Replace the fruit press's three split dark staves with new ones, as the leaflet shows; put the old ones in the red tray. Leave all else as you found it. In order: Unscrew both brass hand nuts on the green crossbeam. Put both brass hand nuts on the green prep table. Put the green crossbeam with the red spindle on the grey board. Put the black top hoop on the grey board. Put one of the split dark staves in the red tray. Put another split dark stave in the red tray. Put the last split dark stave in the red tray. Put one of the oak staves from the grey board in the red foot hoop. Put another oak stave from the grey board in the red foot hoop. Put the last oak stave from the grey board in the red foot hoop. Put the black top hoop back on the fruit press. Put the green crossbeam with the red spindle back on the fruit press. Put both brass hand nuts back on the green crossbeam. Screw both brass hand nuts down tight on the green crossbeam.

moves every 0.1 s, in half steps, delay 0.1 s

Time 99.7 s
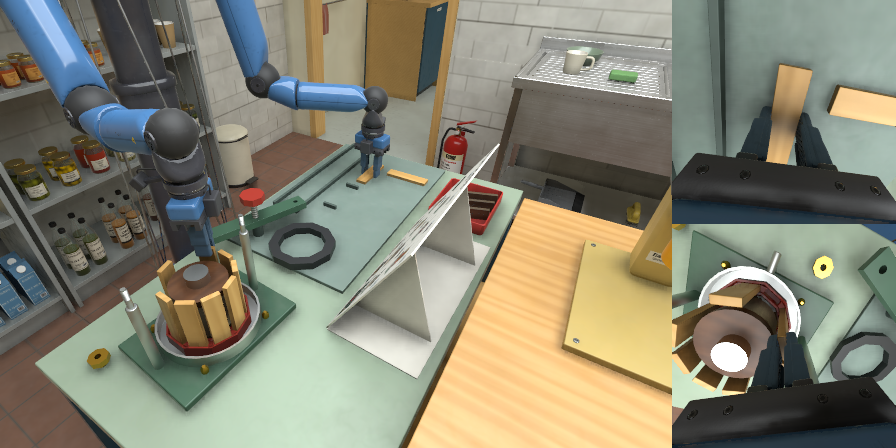C537 R441616389501600500501500600009e381568441 L529650519500600500584500446031e451580532

hold
hold
hold
R501498502
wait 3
R500508500 L499470498
R500514500500500500511 L492444491
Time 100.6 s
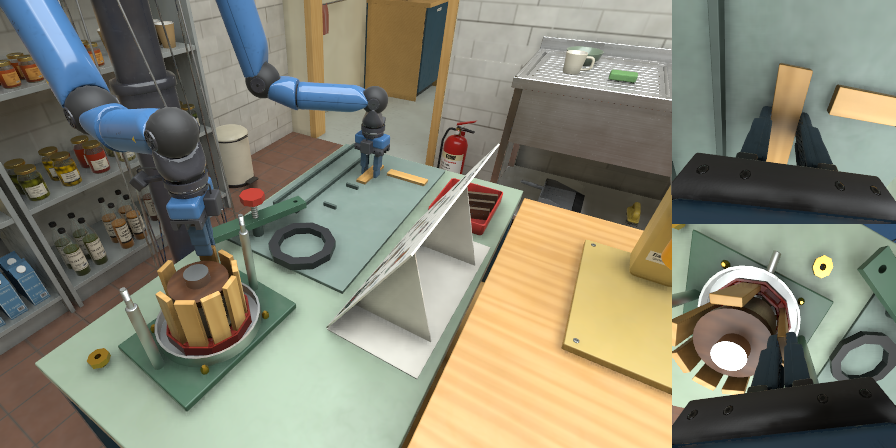C537 R441616390501600500501500600009e381568442 L529650519500600500584500446031e451580532

L474446467490498503500
R500500500 L456458440480498505500
L443470422475498508500
L434478411473498509500
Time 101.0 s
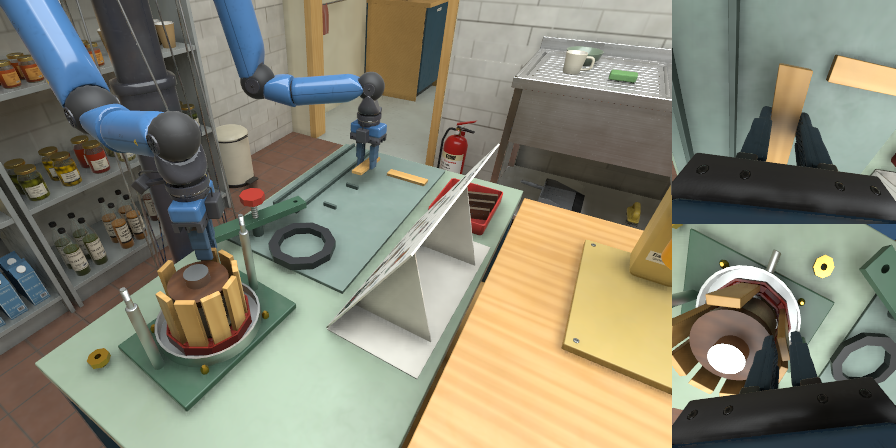C537 R441618390501600500501500600020e381568442 L523639512498600493585497447031e446581533

L429482407470496508500
R501494502501500497500 L429482407468496509500
R506464515503496494500 L429480407468496509500
R512438532507494489510 L429478407470498508500
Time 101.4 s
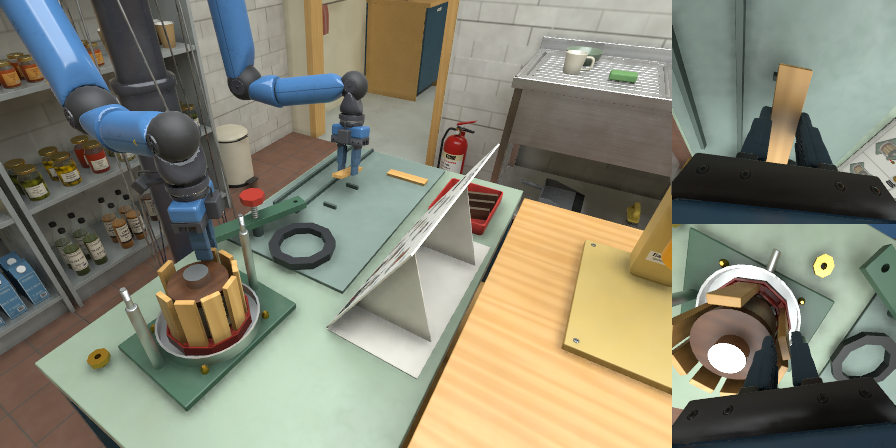C537 R442617390502600500501500600020e381568442 L508634492493596472586492450031e437582534

R531444568518494487500 L432478408470498508500
R547464600530496487500 L434480411471498510500
R560490613540506486500 L445482426476498510500
R569510617549518485500 L459486445481498507500
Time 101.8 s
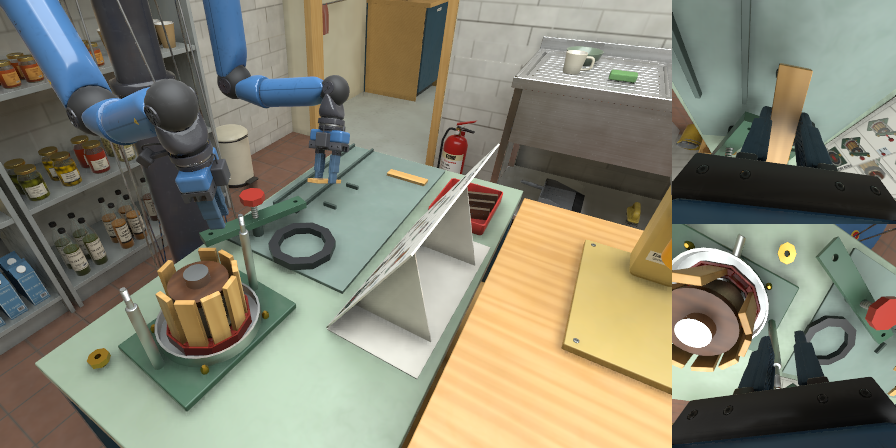C537 R448606404511599513496487599030e381569444 L493630472487587452588487454031e429582537

R571522616555526484500 L477494469489498504500
R571526613557528483500
R571528613560528483500
R570526607561526485500
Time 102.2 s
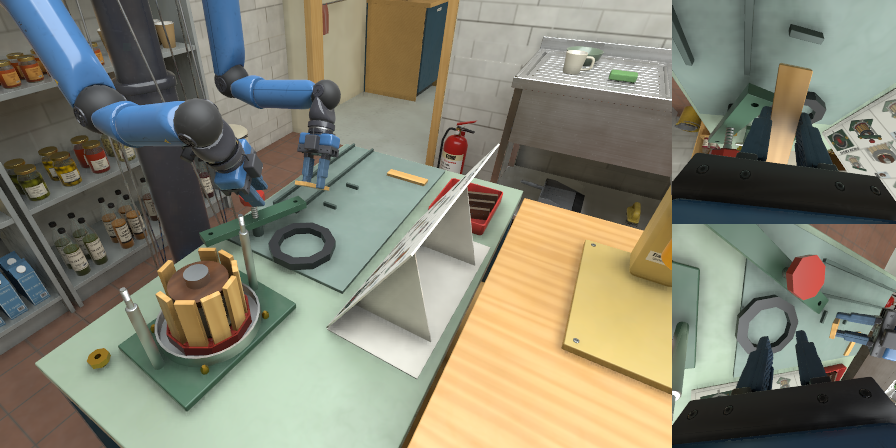C537 R464610429527584546508450586030e382570447 L487628465485582444589487456031e427582538

R560520590554520489500
R545514569542516492500
R524508537523510496500
R506504510
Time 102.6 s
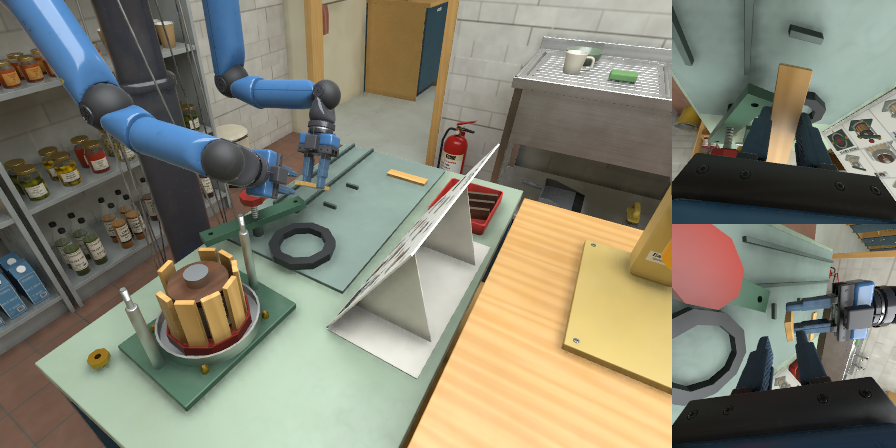C537 R477615449542558569514420559030e384569449 L487628465485582444589487456031e427582538

R500500500
hold
hold
hold
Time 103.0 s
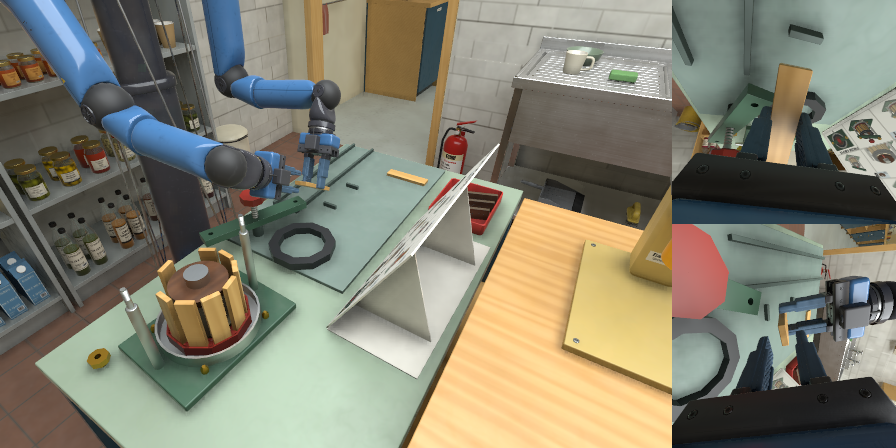C537 R478615450544556570515418556030e384569450 L487628465485582444589487456031e427582538

R507510512
R514518524500498500500
R518520527
R516518523
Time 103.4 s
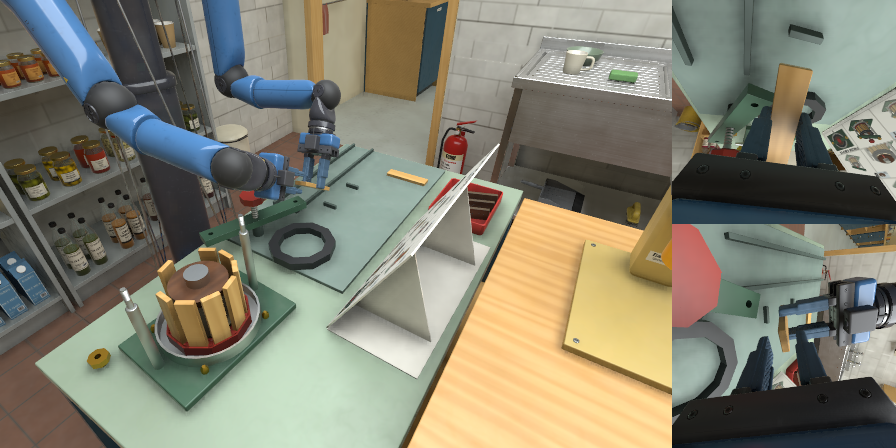C537 R480618454543556571514418556030e386569450 L487628465485582444589487456031e427582538

R508510514
R500502504501500502500
hold
R500498500500500500477
